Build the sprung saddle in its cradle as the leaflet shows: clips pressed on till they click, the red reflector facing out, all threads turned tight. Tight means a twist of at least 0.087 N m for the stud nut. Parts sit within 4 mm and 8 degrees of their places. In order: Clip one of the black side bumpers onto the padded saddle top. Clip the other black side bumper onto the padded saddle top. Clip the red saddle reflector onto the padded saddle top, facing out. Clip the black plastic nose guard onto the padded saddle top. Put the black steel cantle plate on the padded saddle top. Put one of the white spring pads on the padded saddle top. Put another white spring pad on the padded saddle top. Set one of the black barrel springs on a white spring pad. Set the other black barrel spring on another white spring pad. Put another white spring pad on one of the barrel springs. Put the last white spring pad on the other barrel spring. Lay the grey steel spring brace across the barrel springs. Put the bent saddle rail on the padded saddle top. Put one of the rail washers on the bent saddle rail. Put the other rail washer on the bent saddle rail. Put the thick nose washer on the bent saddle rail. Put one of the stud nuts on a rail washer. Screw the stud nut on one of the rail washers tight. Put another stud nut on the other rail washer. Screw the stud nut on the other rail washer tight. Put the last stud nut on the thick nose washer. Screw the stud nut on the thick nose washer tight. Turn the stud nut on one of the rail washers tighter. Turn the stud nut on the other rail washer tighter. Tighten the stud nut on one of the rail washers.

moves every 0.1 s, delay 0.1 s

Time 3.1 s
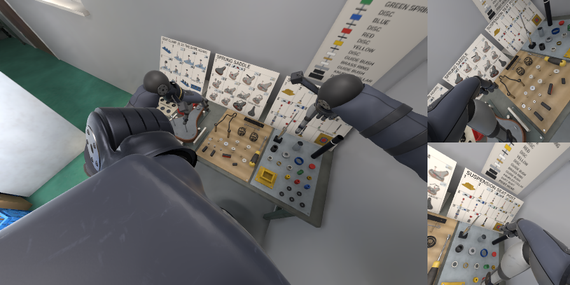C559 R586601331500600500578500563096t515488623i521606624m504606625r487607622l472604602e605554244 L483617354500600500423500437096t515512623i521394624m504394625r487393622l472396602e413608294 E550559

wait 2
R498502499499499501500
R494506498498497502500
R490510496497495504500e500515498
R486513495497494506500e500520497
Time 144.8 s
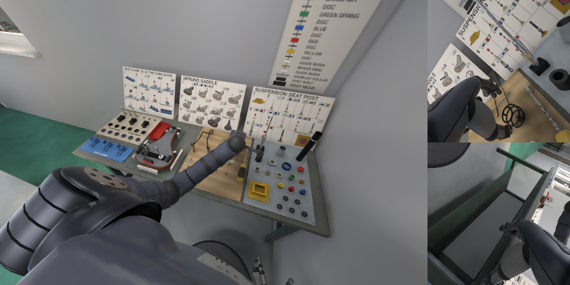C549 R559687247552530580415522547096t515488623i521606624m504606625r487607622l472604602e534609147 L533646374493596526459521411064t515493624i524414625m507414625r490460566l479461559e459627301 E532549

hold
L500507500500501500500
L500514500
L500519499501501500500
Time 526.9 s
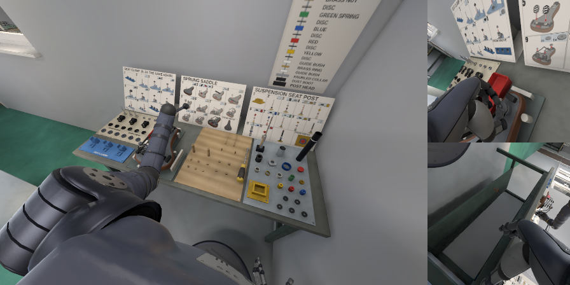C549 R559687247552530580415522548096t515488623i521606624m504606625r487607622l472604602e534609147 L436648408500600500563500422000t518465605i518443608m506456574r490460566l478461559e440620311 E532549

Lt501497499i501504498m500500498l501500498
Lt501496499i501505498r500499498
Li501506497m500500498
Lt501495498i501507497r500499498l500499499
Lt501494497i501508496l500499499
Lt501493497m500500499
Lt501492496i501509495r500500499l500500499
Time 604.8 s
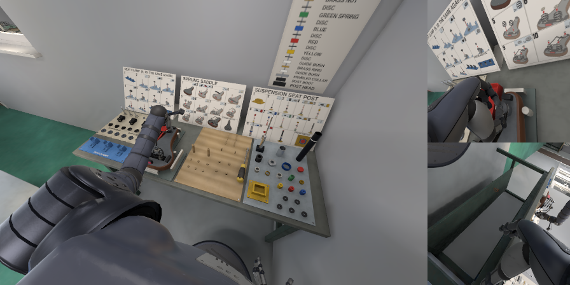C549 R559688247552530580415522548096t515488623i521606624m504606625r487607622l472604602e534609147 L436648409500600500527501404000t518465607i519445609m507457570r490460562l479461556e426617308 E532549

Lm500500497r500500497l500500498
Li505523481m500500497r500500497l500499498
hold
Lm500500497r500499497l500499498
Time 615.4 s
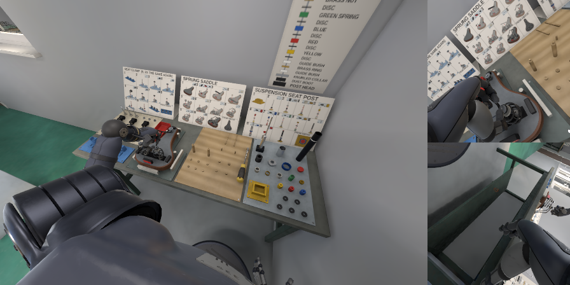C549 R559688247552530580415522548096t515488623i521606624m504606625r487607622l472604602e534609147 L432632360500600500468500405003t518467606i518439607m507457574r490460566l479460559e403617268 E532549

Lt500499501i500502501m499500500r500500501l500501500
Lt500498500i500504500
Lt500503501i500504501l500500501
Li501505500
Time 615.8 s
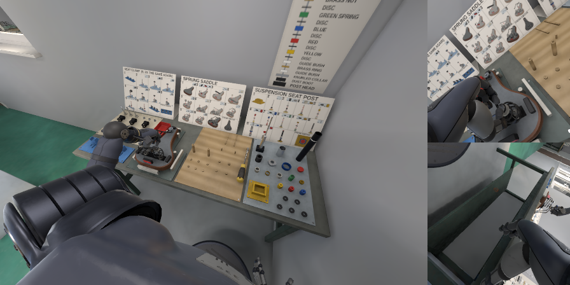C549 R559688247552530580415522548096t515488623i521606624m504606625r487607622l472604602e534609147 L432633360500600500468500405001t518465606i518442608m506457574r490460566l479461559e403617268 E532549

Li501505500
Li501505500
Lt500491496i501508495m500500499r500500498l500500499
Lt502482490i503515488m501500497r500500497l501500497
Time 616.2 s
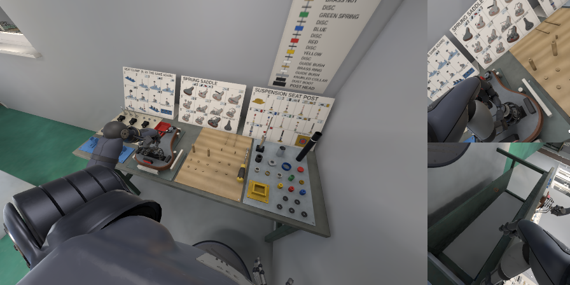C549 R559688247552530580415522548096t515488623i521606624m504606625r487607622l472604602e534609147 L432633360500600500468500405001t518467606i519446609m506457573r490460566l478461560e403617268 E532549

Lt503476485i505521481r500500497
Lm500500497r500500497
Lt504476484i506523480m500500497r500500497l501500497
Lt503476484m500500497r500500497
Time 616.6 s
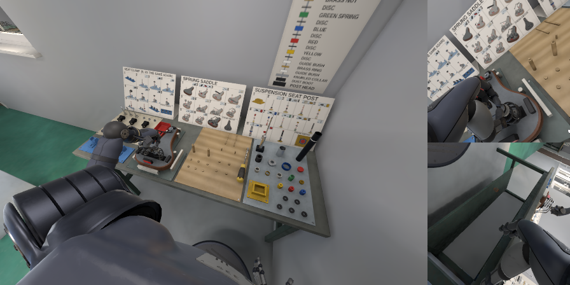C549 R559688247552530580415522548096t515488623i521606624m504606625r487607622l472604602e534609147 L432633360500600500468500405000t518465606i519445609m506457570r490460562l479461556e403617268 E532549

Lm500500497r500500497
Li506524480m500500497r500500497l500500498
hold
Lm500500497r500499497l500500498
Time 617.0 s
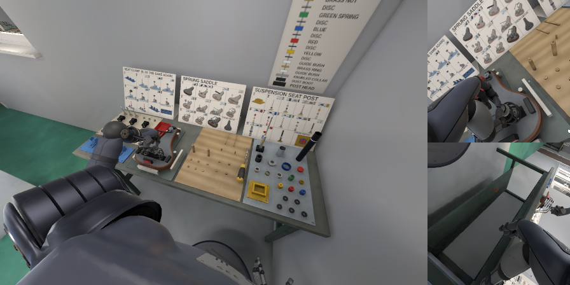C549 R559688247552530580415522548096t515488623i521606624m504606625r487607622l472604602e534609147 L432633360500600500468500405000t517465607i519445610m507457566r490460559l479461553e403617268 E532549

hold
hold
Li506524479m500499499r499499499l500499499
hold
hold
Lm500499499r500499499l500499499
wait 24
L500501500500510500500
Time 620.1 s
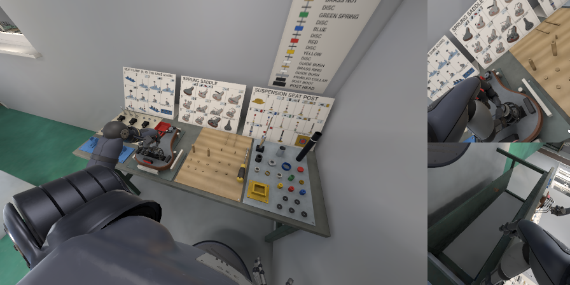C549 R559688247552530580415522548096t515488623i521606624m504606625r487607622l472604602e534609147 L432633360500600500468500405000t517465607i519445610m507455563r490458556l478459551e403617268 E532549

L500501500500520500500
L500501500500524499500
L501501500500524499500
L501501500500525500500
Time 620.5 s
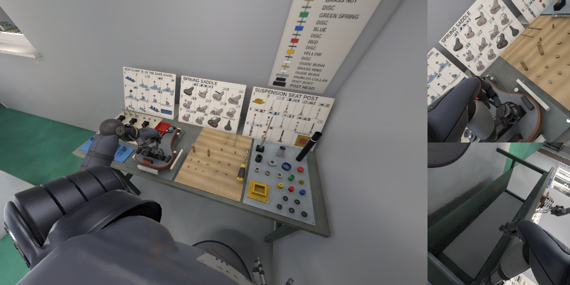C549 R559688247552530580415522548096t515488623i521606624m504606625r487607622l472604602e534609147 L432633360501600500444500417000t519465607i518445609m507455563r490458556l478459551e398612270 E532549

L501501500500525500500
L501501500500525500500
L501501500500523500500
L501501500500514500500
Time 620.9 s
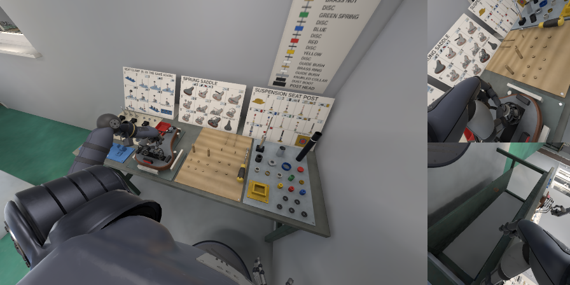C549 R559688247552530580415522548096t515488623i521606624m504606625r487607622l472604602e534609147 L432633360500600500418500443000t519465607i518445609m507455563r490458556l478459551e394607276 E532549

L501501500500505499500
hold
L501501500500501500500
hold
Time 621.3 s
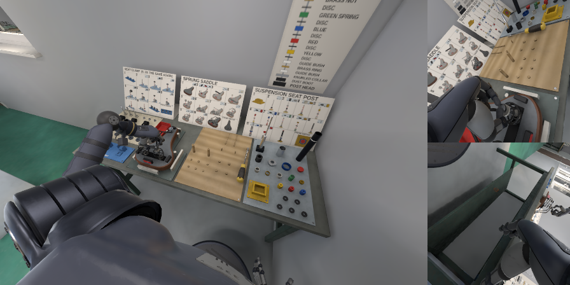C549 R559688247552530580415522548096t515488623i521606624m504606625r487607622l472604602e534609147 L433633360501600500414501450000t519465607i518445609m507455563r490458556l478459551e394607277 E532549

L500500500500500500500
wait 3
Lt500479487i505521483r500499500
Lt500491495i502510494
Lt500501500i500499500r500501500
Lt500502500i500498500r500501500
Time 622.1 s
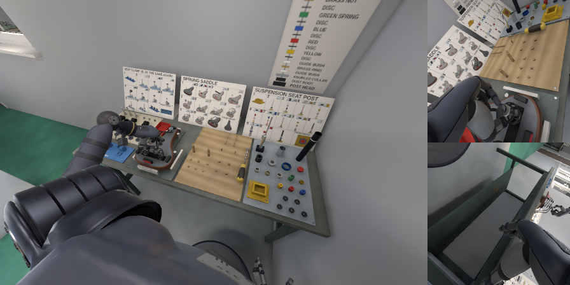C549 R559688247552530580415522548096t515488623i521606624m504606625r487607622l472604602e534609147 L433633360501600500414500450000t519465607i518445609m507455563r490458556l478459551e394607277 E532549

Lt500504500i500496500
Lt500505500i499495500
Lt499504500i499493499m500501505r500501502l501502502
Lt499501500i499495499m500502507r500501506l501502505
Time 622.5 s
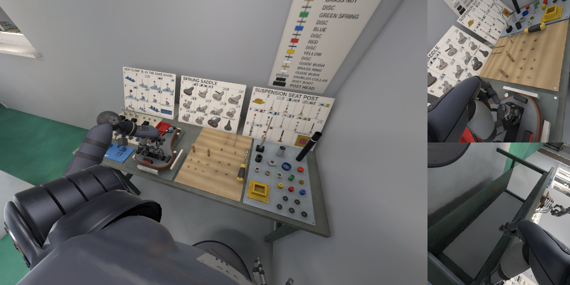C549 R559688247552530580415522548096t515488623i521606624m504606625r487607622l472604602e534609147 L433633360501600500413500450007t519470607i518440609m507455563r490459556l478459551e394607277 E532549

Lt499499500i500497499m500501508r500501505l500501504
Lm500500506l500500503
Lt499499500m500500505r500500502l500499503
L500498500i500501500r500500502
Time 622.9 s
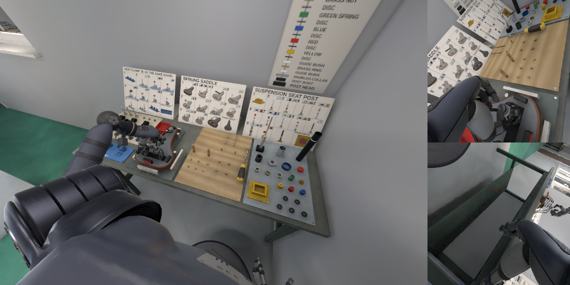C549 R559688247552530580415522548096t515488623i521606624m504606625r487607622l472604602e534609147 L433633360501600500413500450007t518469607i518437608m507457572r490460562l478460556e394607277 E532549

L501496500r500500502l500500503
L501494500r500500502
L500493500r500500502
L500495500r500500502
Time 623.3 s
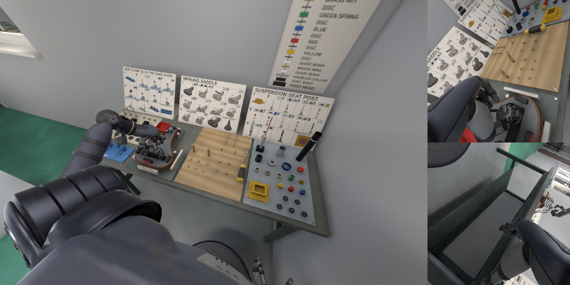C549 R559688247552530580415522548096t515488623i521606624m504606625r487607622l472604602e534609147 L433630360501600500414501450006t518469607i518437608m507457574r490460564l478460559e394606278 E532549

Ll501500501
Lr500500501
hold
Lt500499500i500501500
L500501500500498500500t500498499i500503499
L499502500500495500500t500499500i500501500
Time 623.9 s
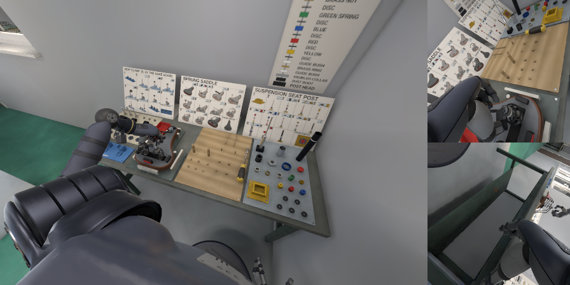C549 R559688247552530580415522548096t515488623i521606624m504606625r487607622l472604602e534609147 L433630360501600500414500449005t518468607i518438608m507457574r490460566l479460560e394606277 E532549

L499503499500492500500
L500504499500490500500
L500504500500491501500
L500503500500493501500
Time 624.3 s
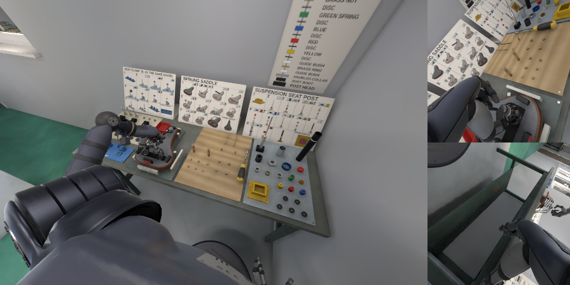C549 R559688247552530580415522548096t515488623i521606624m504606625r487607622l472604602e534609147 L432632360500600500421500438005t517468607i518439608m507457574r490460566l479460560e395608275 E532549

L500501500500495500500
L500501500500497500500
L500501500500498500500
L500501500500498500500
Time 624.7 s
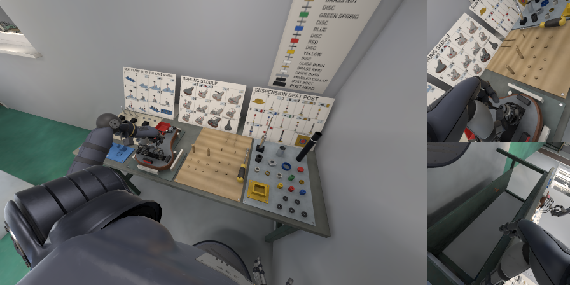C549 R559688247552530580415522548096t515488623i521606624m504606625r487607622l472604602e534609147 L432632360500600500425500434005t517468607i518439608m507457574r490460566l479460560e395609274 E532549

L500501500500498500500
L500501500500498500500
L500501500500497500500
L500501500t500498500i500503500
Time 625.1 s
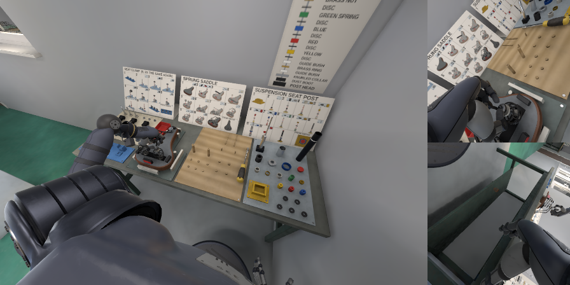C549 R559688247552530580415522548096t515488623i521606624m504606625r487607622l472604602e534609147 L432633360500600500427500432005t517468607i518439608m507457574r490460566l479460560e396609273 E532549

Lt500496500i501505500
L500500500500499500500i501506500
Lt500497500i501506500
Lt500502500i501506500
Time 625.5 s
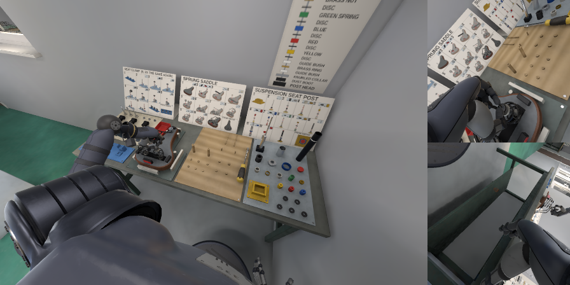C549 R559688247552530580415522548096t515488623i521606624m504606625r487607622l472604602e534609147 L432633360500600500428500430000t517465607i519444609m507457574r490460566l479460560e396610272 E532549

Lt500500498i500503498
Lt501490493i502511492m500500498r500500498l500500498
L500501499t503480487i504518485m500500497r500500497
Lt503476484i505521482m500500497l500500497
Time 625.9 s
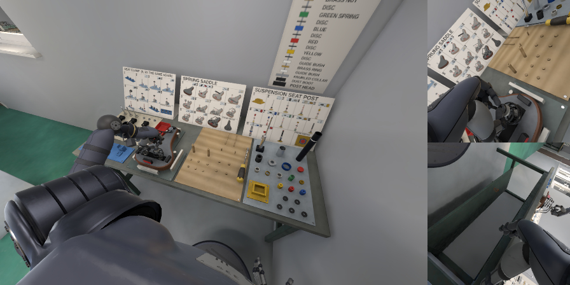C549 R559688247552530580415522547096t515488623i521606624m504606625r487607622l472604602e534609147 L432633360500600500428500430000t518465606i520445608m507457572r490460564l479460558e396610272 E532549

Lt503477485m500500497r500500497
Lt503475484i505523481m500500497r500500497l501500498
Lm500500497l501499498
Lm500500497r500500497l501499498
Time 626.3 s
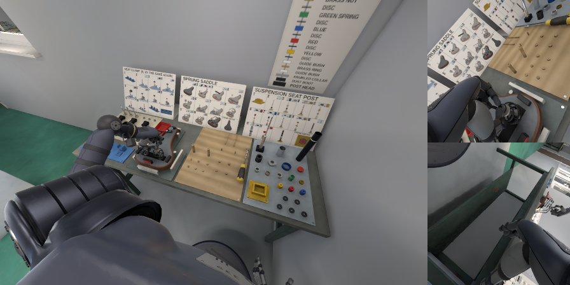C549 R559688247552530580415522548096t515488623i521606624m504606625r487607622l472604602e534609147 L432633360500600500428500430000t517465607i519445609m507457569r490460561l479460556e396610273 E532549

hold
Lt504476483i506524480m500500497r500499497l500500498
hold
Lm500500497r499499498l500500498
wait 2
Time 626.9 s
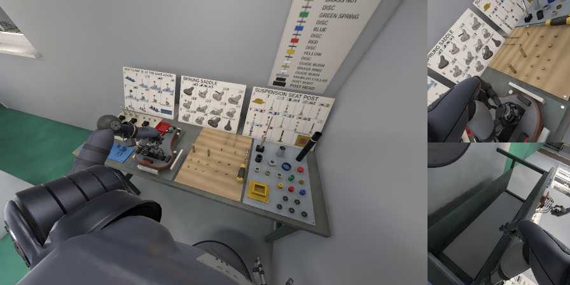C549 R559688247552530580415522548096t515488623i521606624m504606625r487607622l472604602e534609147 L432633360500600500428500430000t517465607i519445609m507457564r490459557l479459552e396610273 E532549

Lm500499499r500499499l500499499
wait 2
Lm500499500r500499499
L500501500500504500500
L500501499500513500500
L501501499500521500500
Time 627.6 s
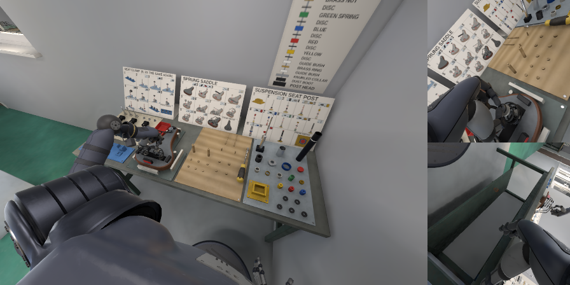C549 R559688247552530580415522548096t515488623i521606624m504606625r487607622l472604602e534609147 L432633360500600500427500432000t517465607i518445609m507455563r490458556l478458551e396609273 E532549

L501501499500524500500
L501501499500525500500
L501501499500525500500
L501501499500525500500
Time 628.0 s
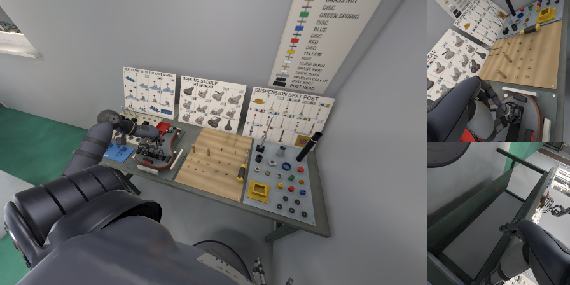C549 R559688247552530580415522547096t515488623i521606624m504606625r487607622l472604602e534609147 L433633360500600500407500463000t519465607i518445609m507455563r490457556l478458551e393604281 E532549

L501501498500525500500
L501501498500525500500
L501501498500525500500
L501501498500521500500
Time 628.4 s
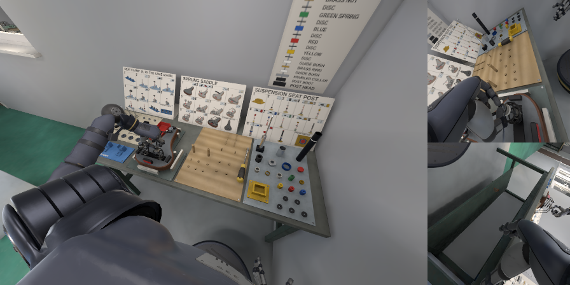C549 R559688247552530580415522547096t515488623i521606624m504606625r487607622l472604602e534609147 L433633360500600500400500498000t519465607i518445609m507455563r490457556l478458551e391599289 E532549

L501501498500512500500
hold
hold
hold
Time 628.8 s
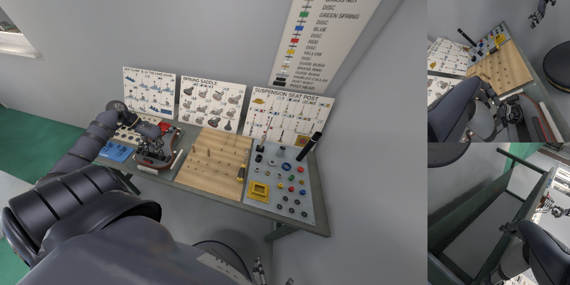C549 R559688247552530580415522548096t515488623i521606624m504606625r487607622l472604602e534609147 L433633360500600500401500513000t520465607i518445609m507455563r490457556l478458551e391597292 E532549

L500500500500500500500
Lt500475482
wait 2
Lt499482488i504518486
Lt500494497i501506497
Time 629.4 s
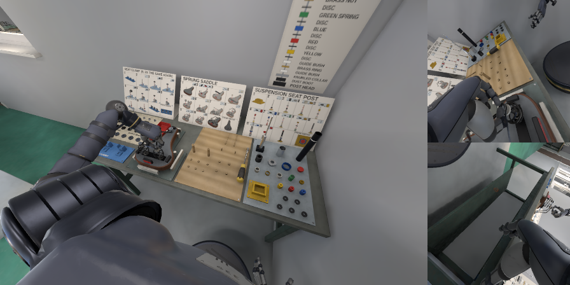C549 R559688247552530580415522548096t515488623i521606624m504606625r487607622l472604602e534609147 L433633360500600500401500512000t520465607i518445609m507455563r490457556l478458551e391597292 E532549

Lt500501500i500499500
Lt500503500i499498500
Lt500504500i499496500
Lt500505500i499494500r500500501
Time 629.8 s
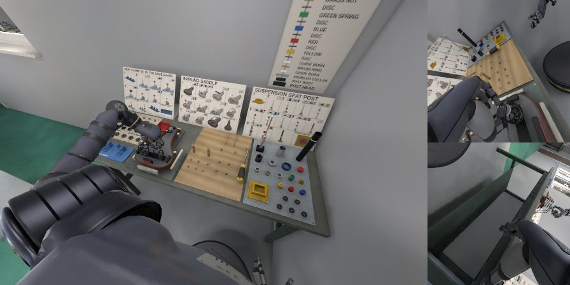C549 R559688247552530580415522548096t515488623i521606624m504606625r487607622l472604602e534609147 L433633360500600500401500513002t520467607i518444609m507455563r490457556l478458551e391597292 E532549

Lt499503500i499493499m500501505r500502503l500502504
Lt499500500i500496499m500502507r500502506l500501503
Lt498499500i500498499m500502508r500501504l501502504
Lm500500506r500500503l501501504
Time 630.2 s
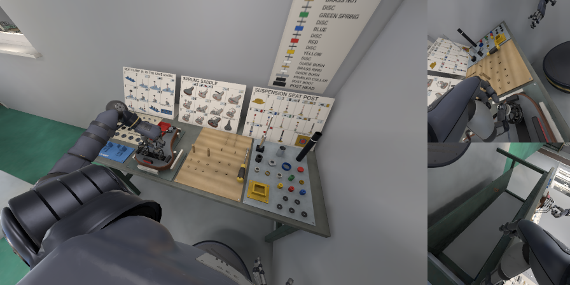C549 R559688247552530580415522548096t515488623i521606624m504606625r487607622l472604602e534609147 L433633360500600500401500513008t519470607i518437608m507457568r490459560l478460554e391597292 E532549

Lm500499504r500500502l501501504
Lr500500502l500500503
L500499499m499500502r500500502l500500502
L500497499r500500502
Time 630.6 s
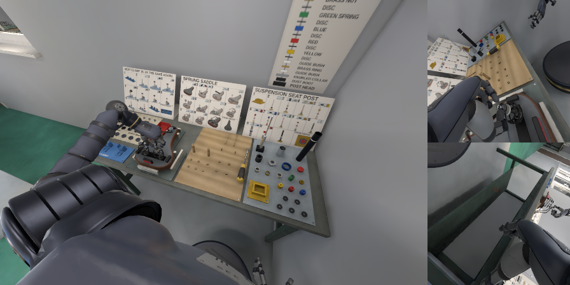C549 R559688247552530580415522548096t515488623i521606624m504606625r487607622l472604602e534609147 L433633360500600500401500513007t518469607i518437608m507456573r490459563l479461558e391597292 E532549

L500496499r500500502
L500494499r500500502
L501494499
L501496500
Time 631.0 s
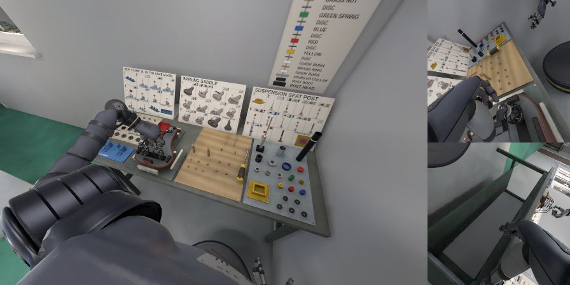C549 R559688247552530580415522548096t515488623i521606624m504606625r487607622l472604602e534609147 L433631359500600501401500513007t518469607i518437608m506457574r490459565l479461559e391597292 E532549

L500498500499500500500
hold
hold
L500502500500498500500t500499499i500501499
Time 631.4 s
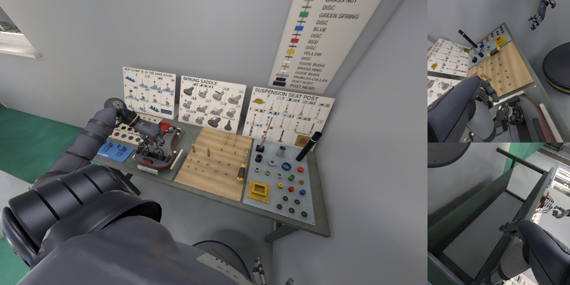C549 R559688247552530580415522548096t515488623i521606624m504606625r487607622l472604602e534609147 L433630359500600500401500513007t518469607i518437608m506457574r490459566l479461559e391596292 E532549

L500502501500495500500t500496498i500504498m500500499r500500499l500500499
L499503501500491501500t500499500i500501500m501500500r500501500l500500501
L499503500501489501500t501495498i501504498m500500499r500500499l500500499
L500503500501489500500t501492496i502508496m500500497r500500497l501500498
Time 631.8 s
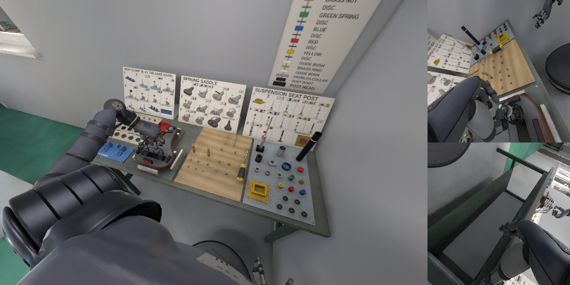C549 R559688247552530580415522548096t515488623i521606624m504606625r487607622l472604602e534609147 L433631360499600500400499503004t518467606i518439607m506457574r490460565l479461559e391598289 E532549

L500503500500491500500t501489495i502510495
L500502500500493500500t499503502i499497502m500500501r500500502l500500501
L500501500500495500500t499507504r500500502l500500502
L500501500500497500500
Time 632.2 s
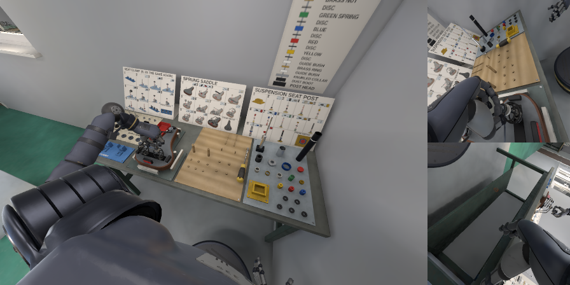C549 R559688247552530580415522548096t515488623i521606624m504606625r487607622l472604602e534609147 L433632360500600500400500492000t518459603i520446604m506457571r490460563l479461558e392600287 E532549

L500501500500498500500r500500501
L500501500500498500500
L500501500500498500500
L500500500500498500500
